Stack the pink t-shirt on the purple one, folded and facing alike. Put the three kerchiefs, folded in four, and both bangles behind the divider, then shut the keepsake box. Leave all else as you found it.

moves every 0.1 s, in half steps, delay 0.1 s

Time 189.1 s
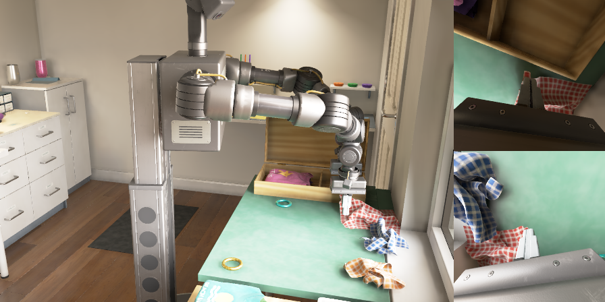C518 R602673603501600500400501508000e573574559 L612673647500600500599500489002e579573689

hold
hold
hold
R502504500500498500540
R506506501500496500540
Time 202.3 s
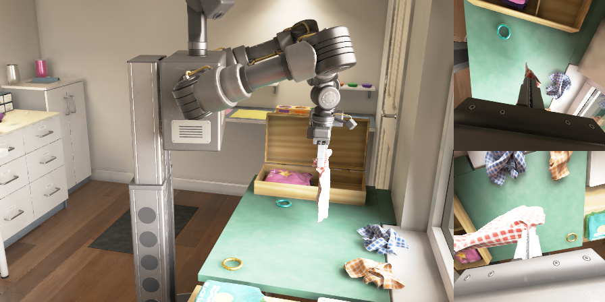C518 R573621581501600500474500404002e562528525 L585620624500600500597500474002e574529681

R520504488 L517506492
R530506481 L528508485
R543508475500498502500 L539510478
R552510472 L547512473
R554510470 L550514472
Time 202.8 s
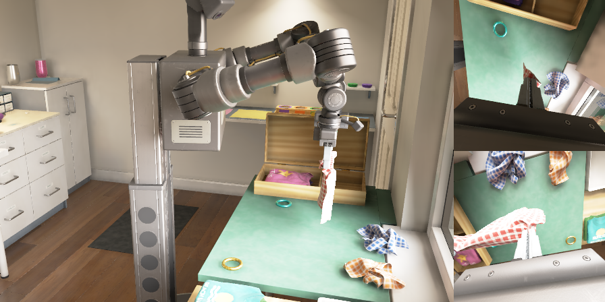C518 R578622578500600500474500403002e562530523 L590621621500600500597500474002e574531677

R552512472 L548514471
R541516477 L537518478
R526522483 L522524484
R503530494 L501534494
R482538502 L482540502
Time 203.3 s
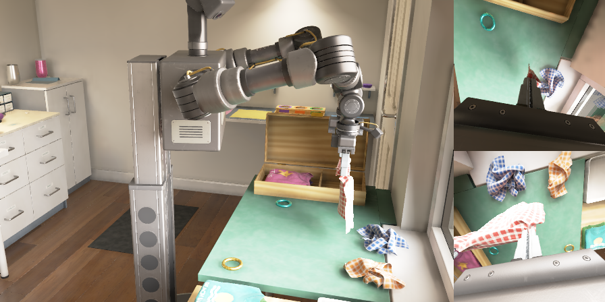C518 R590626571499600500474500403002e563534521 L600626614500600500597500474002e575537667

R467546508 L467546508
R460548511 L460548511e508524515
R456550511e509526505 L458550513e507524513
R454550511 L456550513
R454550513 L452550512
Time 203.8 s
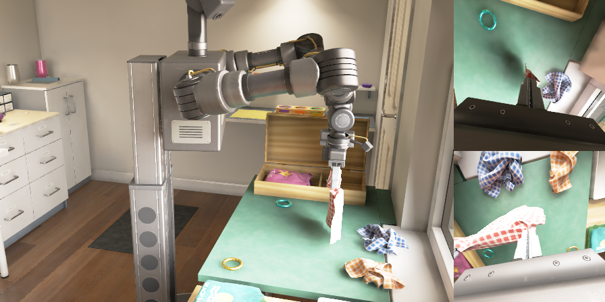C518 R582637573500600500474500403002e565540521 L592637616500600500597500474002e577542670

R454548513 L452548512
R452548512 L452548512
R450548512 L452548512
R450548512 L452548514
R450548512 L452548514
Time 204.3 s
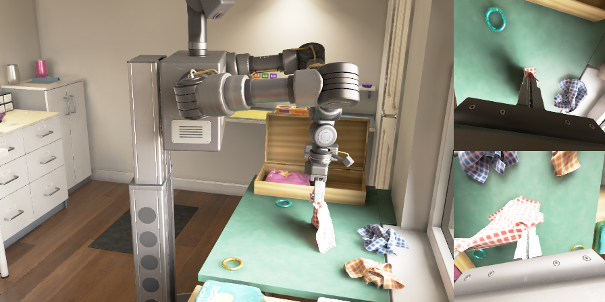C518 R570649576500600500474500403002e567550524 L580650619500600500597500474002e578551673

R452546512 L452546514
R450546512 L452548514
R452546512 L452546514e500534496
R450548512 L450548514
R450546512 L450546514
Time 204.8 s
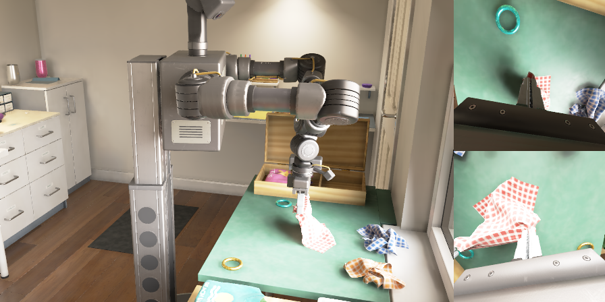C518 R558662579500600500474500403002e570561528 L568662623500600500597500474002e579560673

R450542512e506540531 L452542512
R452536512 L452534514
R452530512 L450530514
R450526512 L452526514
R450522512 L454524513
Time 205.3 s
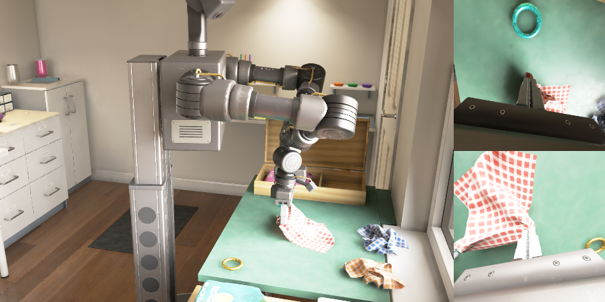C518 R544672583500600500474500403002e571574538 L554673626500600500597500474002e579571672

R456522511 L456522513
R461522509 L462522512
R475524505 L475524507
R490524501 L490526503e497518494
R502526498 L502526500
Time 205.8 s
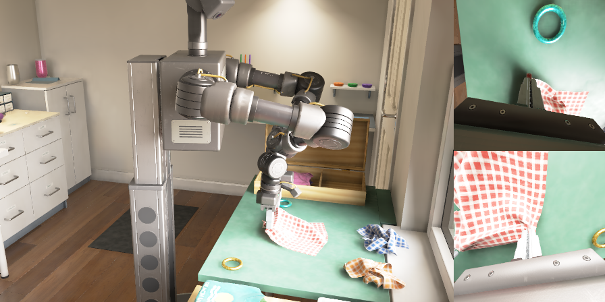C518 R535678585500600500474500403002e571581543 L546678629500600500597500474002e578577670

R508526497 L510526499
R510524497 L510522499
R508520497 L508518499
R506512497 L506512499
R502506496 L504508498
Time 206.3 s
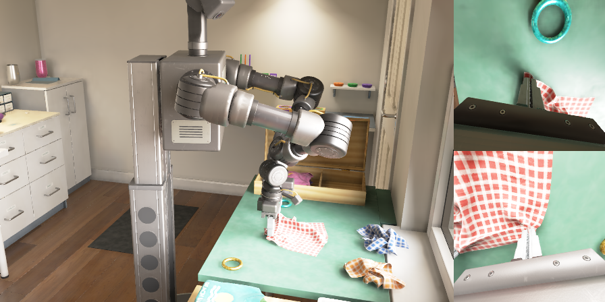C518 R537684585500600500474500403002e569586541 L547684628500600500597500474002e577581670

hold
hold
R500500500
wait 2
R500500500500500500540
R500500500500500500540
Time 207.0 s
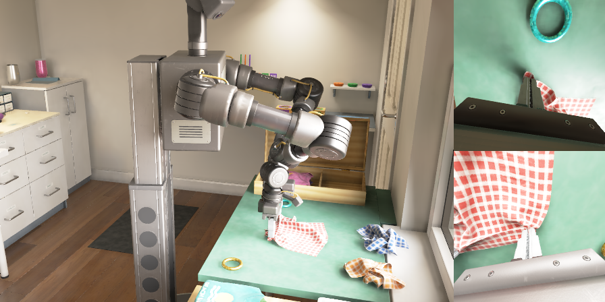C518 R537685585500600500474500403002e569586540 L547685628500600500597500474002e577582670

R500500500500500500540
R500500500500500500540
R500500500500500500540
R500500500500500500540
R500500500500500500540
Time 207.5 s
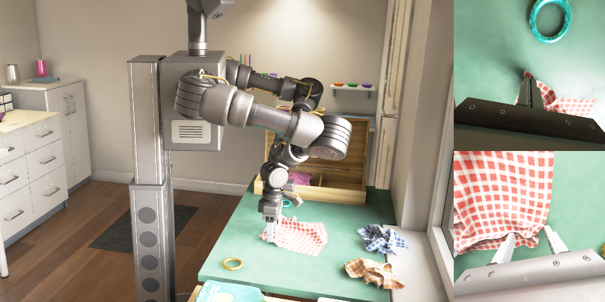C518 R537685585500600500474500403066e569586540 L548685628500600500597500474002e577582670

R500498500500500500527
hold
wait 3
R500498502
R502496502
R502488502
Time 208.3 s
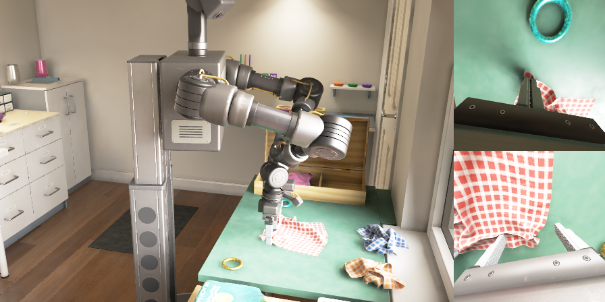C518 R537684585500600500474500403100e569586540 L548685628500600500597500474002e577582670

R500476500
R500464498
R500456498
R500456496498506500500e511454511
R500458496498512500500
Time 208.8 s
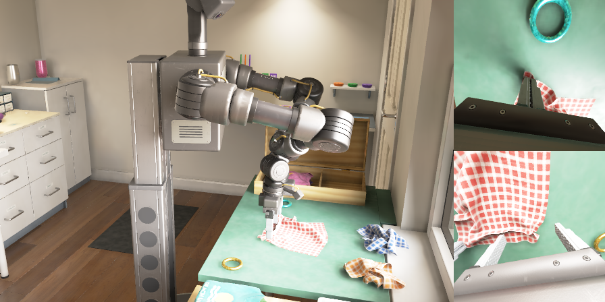C518 R538678585500600500474500403100e571581541 L548685628500600500597500474002e577582670

R503460492500522500500
R505464489500530500500
R506468485500536500500
R506468485500540500500
R506468487500542500500
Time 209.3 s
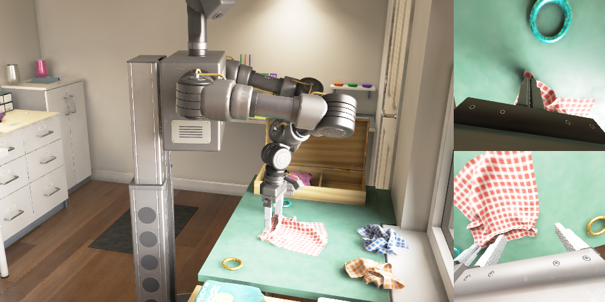C518 R539668582500600500455500411100e572571540 L548685628500600500597500474002e577582670

R506470487500542500500
R506470487500540500500
R506470485500540500500
R508468485500540500500
R508468487500540500500e496458485
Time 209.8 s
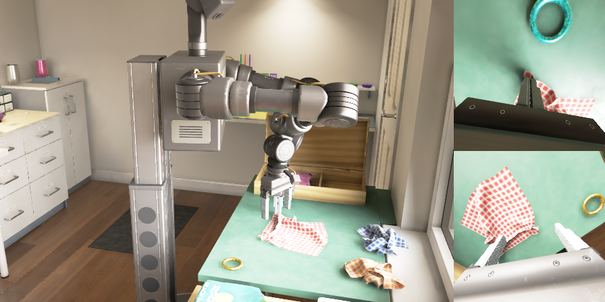C518 R540660579500600500426500433100e571562535 L548685628500600500597500474002e577582670

R506468487500540500500
R506470485500540500500
R506470485500540502500
R506468485500540502500
R506468487500540500500
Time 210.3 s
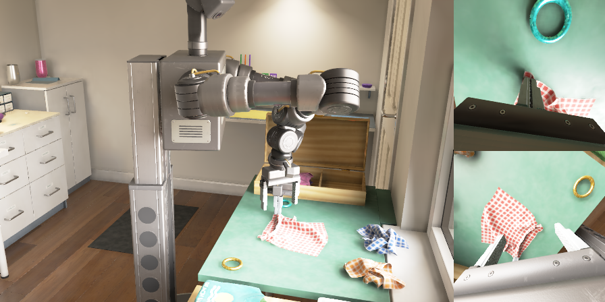C518 R542652575500600500407500463100e570553530 L548685628500600500597500474002e577582670

R506468487500542500500
R506470487500540500500
R506470487500540500500e486458484
R506472487500536500500e484438500
R505474489500532500500e482416518
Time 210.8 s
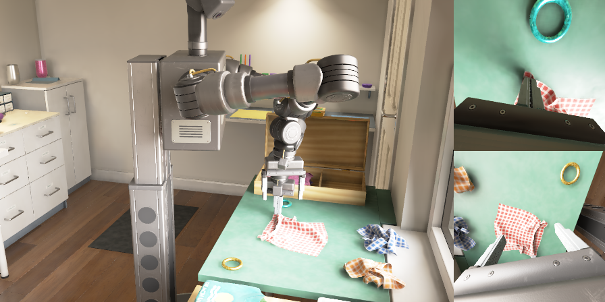C518 R543644571500600500400500498100e567543525 L548685628500600500597500474002e577582670

R505480493500524500500e483422526
R502488496500514500500e487448521
R500496498500506500500
hold
hold
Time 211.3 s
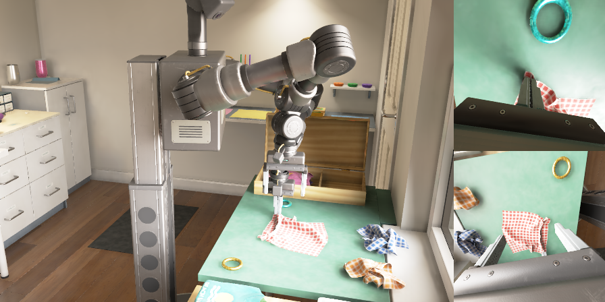C518 R544640569500600500401500517100e563528529 L547685628500600500597500474002e577582670

hold
hold
hold
hold
R502500500500498500510
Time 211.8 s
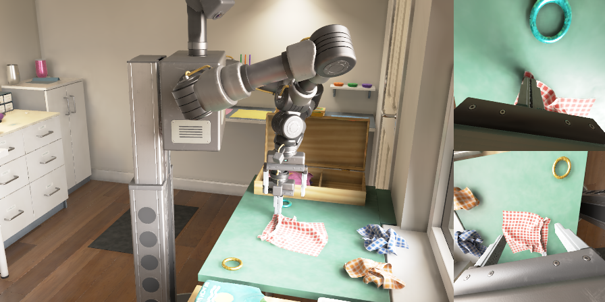C518 R544640569500600500401500517100e563529529 L548685628500600500597500474002e577582670

R504504502500494500500
R509510507500486500500
R517516512500478500500e510528499
R522522515500470500500e513542495
R526526517500464500500e514544500
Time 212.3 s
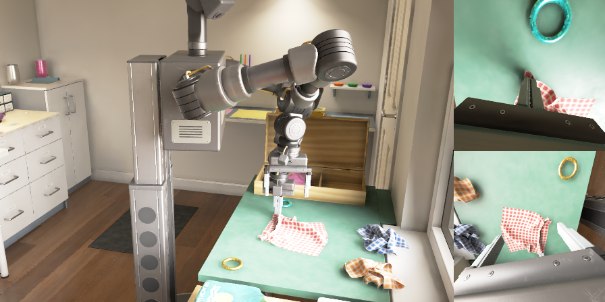C518 R547643571500600500400500502110e565534528 L548685628500600500597500474002e577582670

R528528519500462500500e513538508
R528528521500460500500
R528528519500460500500
R528526519500460500500
R528528519500460500500
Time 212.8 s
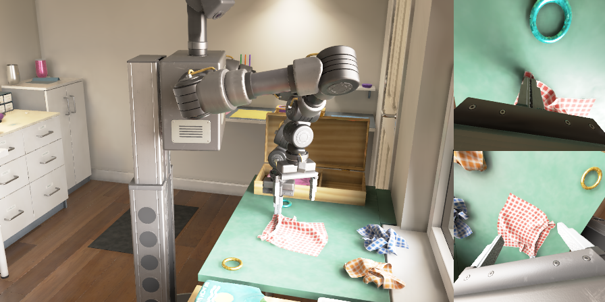C518 R554650576500600500404500471110e568541530 L548685628500600500597500474002e577582670

R528528519500460500500
R530528522500460500500e509538509
R530528522500460498500e507544505
R528528519500460498500e507536509
R528528517500460500500e508520521
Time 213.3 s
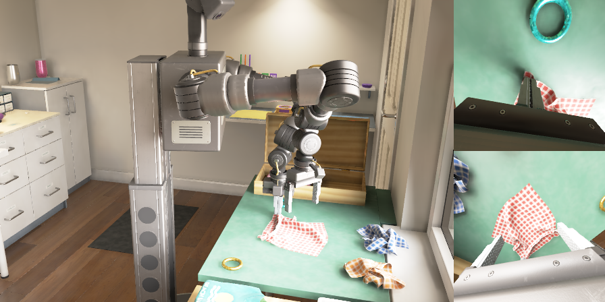C518 R561657581500600500420500439110e570549533 L548685628500600500597500474002e577582670

R528526519500460500500e507516523
R528528521500460500500
R528528521500462500500
R530528520500462500500e504530515
R528528519500460500500e505538511
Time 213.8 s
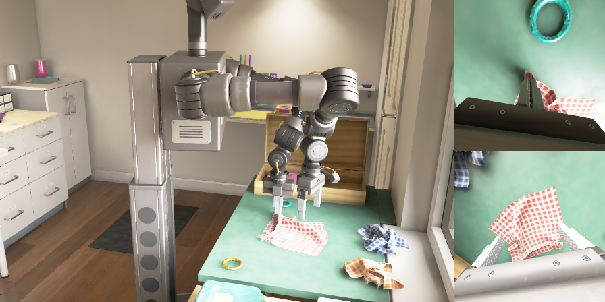C518 R569664586499600499446499416110e572555539 L548685628500600500597500474002e577582670

R526528519500462500500
R526528519502468498500
R518538516500474498500
R518536516500484498500
R512540516500492500500e500540514
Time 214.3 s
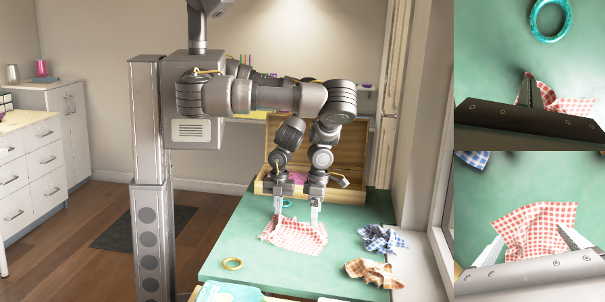C518 R575672591500600499472499404110e573563543 L547685628500600500597500474002e577582670

R511540513e498552504
R507540509
R505534507
R502532504
R500528502
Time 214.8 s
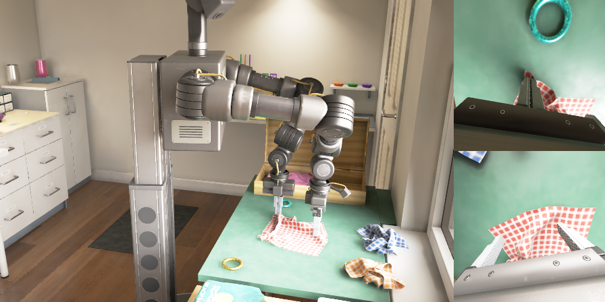C518 R577682593499600500474499403110e572573546 L548685628500600500597500474002e577582670

R500526500
R498522500
R500518500
R500512500
hold
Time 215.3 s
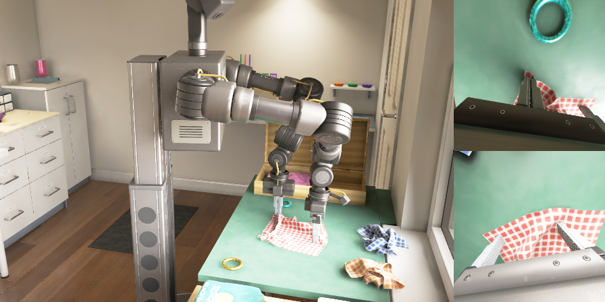C518 R577687594500600500474500403110e572578547 L547685628500600500597500474002e577582670

hold
hold
L498500500
L496500502
L490500501
L486500502
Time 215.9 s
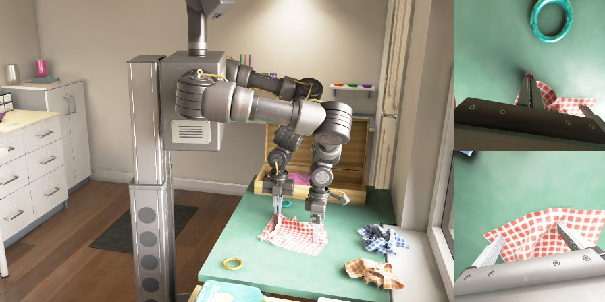C518 R577687594500600500474500403110e572578547 L547685628500600500597500474002e577582670

L480500502
L480500502
L480500502
L480500502
L480502502
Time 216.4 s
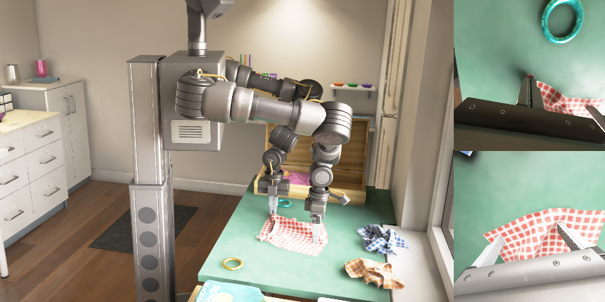C518 R577687594500600500474500403110e572578547 L543685629500600500597500474002e576583669

L480502502
L480500502
L479500504
L479500504
L482500502
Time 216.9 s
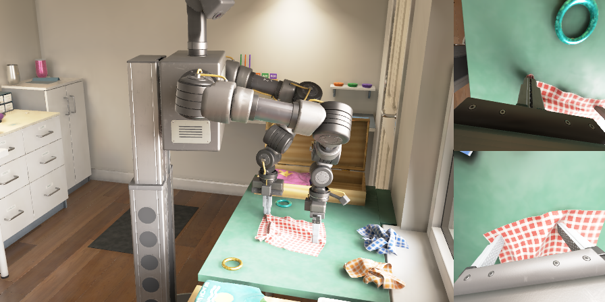C518 R577687594500600500474500403110e572578547 L537685629500600500597500474002e575586666

L486500500
L492502501
hold
hold
hold
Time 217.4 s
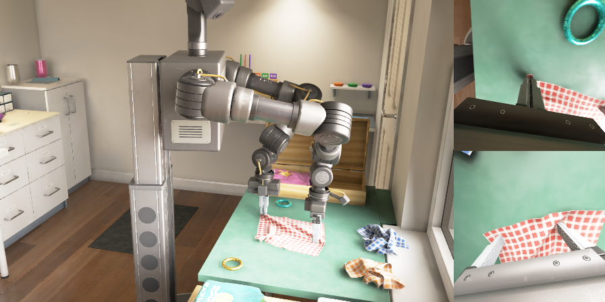C518 R577687594500600500474500403110e572578547 L534685629500600500597500474002e575586665

R500504498498500500495
R500502498
R500492498
R500482498 L500500500
R500470500 L504500498
R498466500500500500495
R492464497500504500495 L504500498
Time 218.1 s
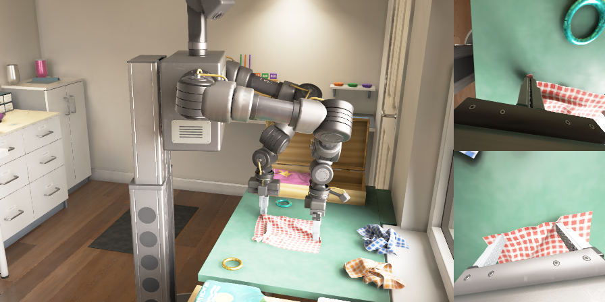C518 R577684593500600499474499403105e572576547 L535685629500600500597500474002e575586665

R485464494500508502500
R469466488500518500500 L504500500
R453468484500528500500 L502498500e502492498
R440470479500534500500
R436470476500538500500e497486471
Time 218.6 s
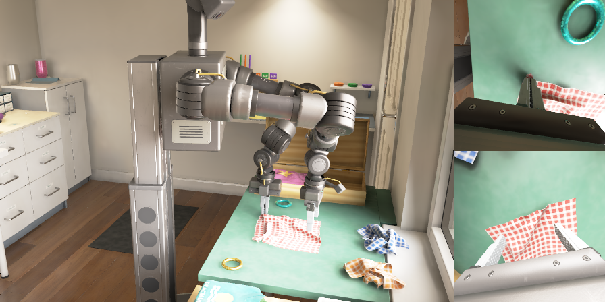C518 R571676591500600499463499407100e572571542 L536685629500600500597500474002e575586665

R433472474500538500500e497488475
R432472476500540502500e496490481
R432472478500540502500e498490486
R432472476500540500500e499486494
R430472476500538500500
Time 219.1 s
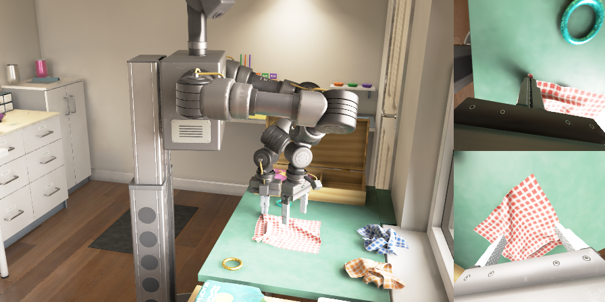C518 R554668585500600500434500425100e571568536 L535685629500600500597500474002e575585665

R432470476500540502500 L500500500
R432472476500540502500
R434474476498538502500
R452480484498528500500
R471488491500518500500
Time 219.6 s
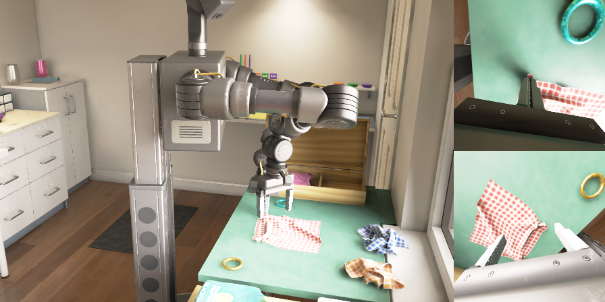C518 R537661579500600500412500452100e572564537 L535685629500600500597500474002e575585665

R469496504502508504500e506448553
R467498504501506506500e502382619
R489492493498510500500e488352650
R505490491496510498500e483404597
R507496495e490464531
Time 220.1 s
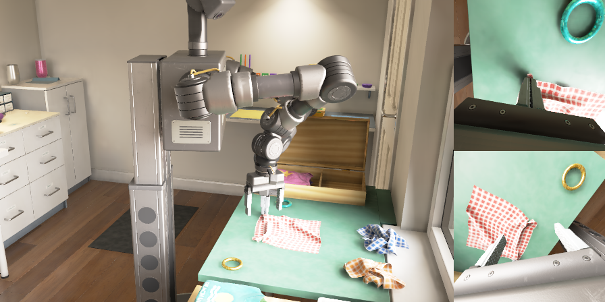C518 R530658577500600499407499463100e571542562 L535685629500600500597500474002e575585665

Re498494502
R503502494502500500500
hold
hold
hold
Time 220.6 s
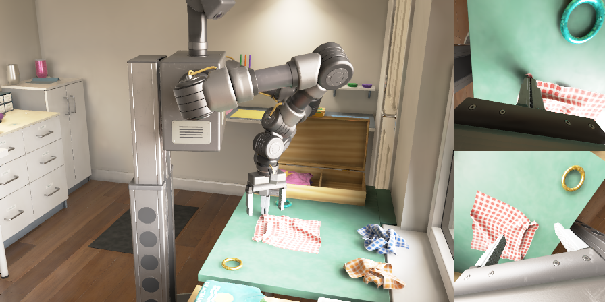C518 R531658577499600500407499464100e571541562 L535685629500600500597500474002e575585665

hold
hold
hold
hold
hold
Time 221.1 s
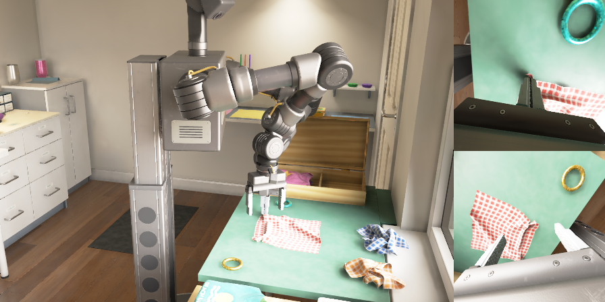C518 R531658577499600500407499464100e571541562 L535685629500600500597500474002e575585665

Re502502500 L500502500e498500502
R500502500e504506496 Le498498504
Re507512491 Le495496505
Re510514487 Le493494505
Re508514485 Le491492505
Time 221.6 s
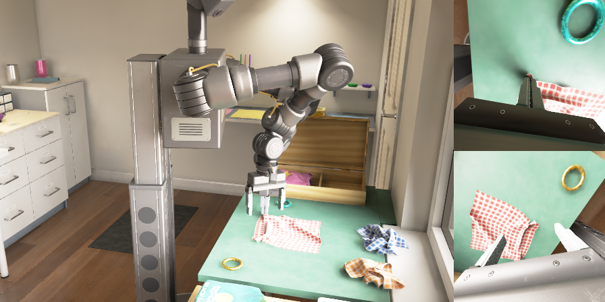C518 R531659577499600500407499464100e572542561 L535685629500600500597500474002e574585665

Re508514485 Le491492507
R500500500e506510487 Le491492505
Re503506488 L500498500e493490505
R500498500 Le496494504
hold
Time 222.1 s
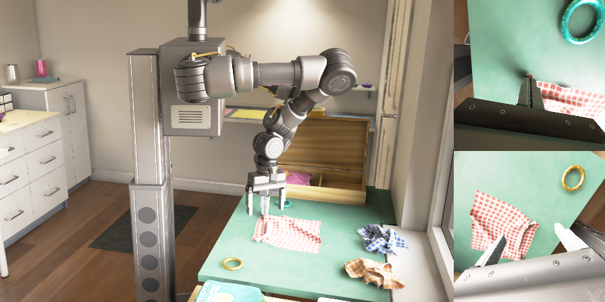C518 R531658577499600500407499464100e573545557 L535685629500600500597500474002e572583667

hold
hold
hold
hold
R498502502500498500495e503512492
R498504502500494500500e504518486
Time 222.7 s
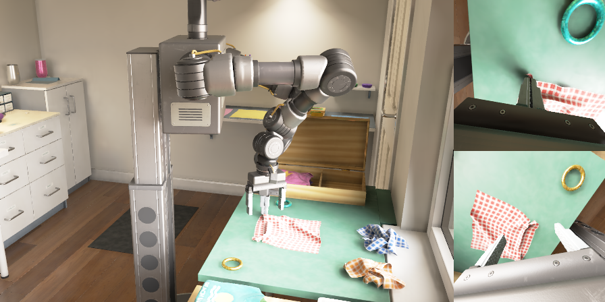C518 R531658577499600500407499464100e573545557 L535685629500600500597500474002e572583667

R497512506500486500500e500532482
R495518507500476500495e500542482
R492524513500468500500e498556482
R490526515500462500495e494566479
R490528515500460500500e491574473
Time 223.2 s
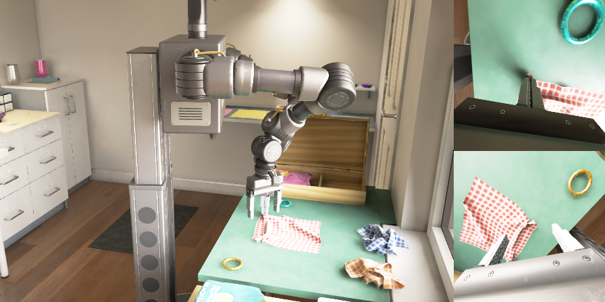C518 R529663579499600499417499444085e573557552 L535685629500600500597500474002e572582667

R490530515500458498495e489578473
R490532515502460498500e483578474
R490530515502460498495e480572480
R490530515500462500500e485556492
R492532517500462500495e487544505
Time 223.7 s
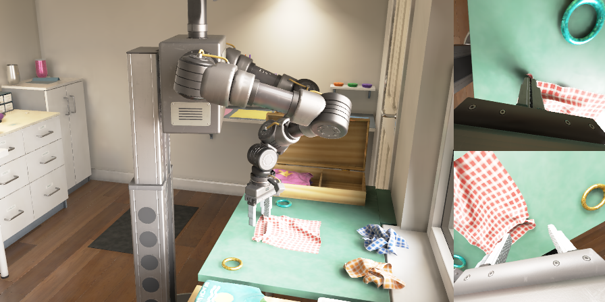C518 R527671583500600500442500419075e569575546 L535685629500600500597500474002e572582667

R494536515500466500500e484546502
R494540515500470498495e481554494
R495536511500474498500e483546492
R497530510500480500495
R497520506500488500500
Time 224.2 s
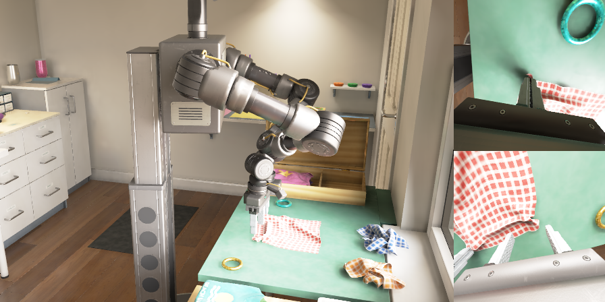C518 R526679586500600500463500407060e566585546 L535685629500600500597500474002e572582667

R500512504500494500495
hold
R500500500500500500495
hold
R500500500500500500495
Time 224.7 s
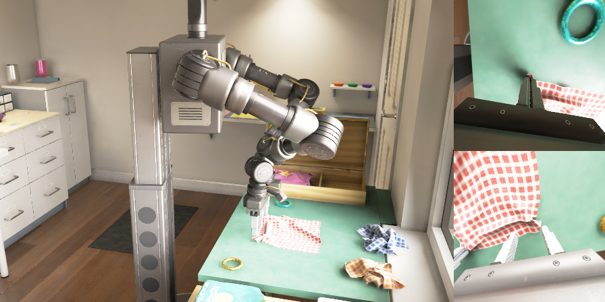C518 R525681587500600500467500406050e565587546 L535685629500600500597500474002e572582667

hold
R500500500500500500497
R500502500
R500504500
R500510502
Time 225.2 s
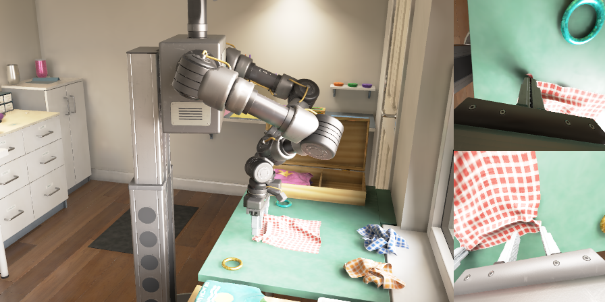C518 R526682587500600500467500406042e565587546 L535685629500600500597500474002e572582667

R500518502
R500522504
R500524502e485526488
R500520502e484528484
R500516500e484526482
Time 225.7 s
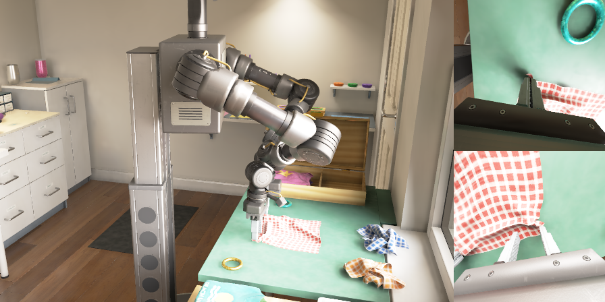C518 R526687588500600500467499406042e562593544 L535685629500600500597500474002e572582667

R500508502502498498500e489516489
Re495508493
R500506502
hold
hold
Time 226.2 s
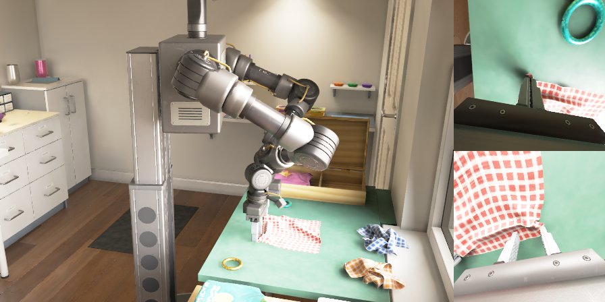C518 R526687588500600500468500405042e561594543 L535685629500600500597500474002e572582667

R500506502502502500497
hold
hold
R500506502500500500497
hold
R500506502502500500497
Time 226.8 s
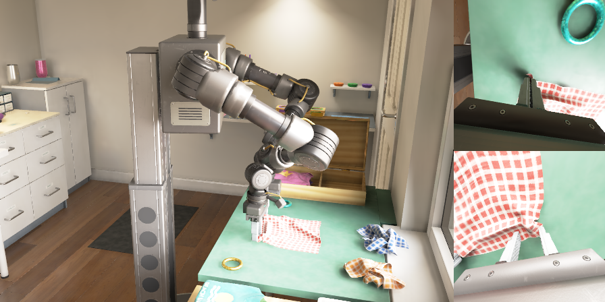C518 R526687588500600500467500405037e561594543 L535685629500600500597500474002e572582667

hold
R500506500502500500497
hold
R500506500500500500497
hold
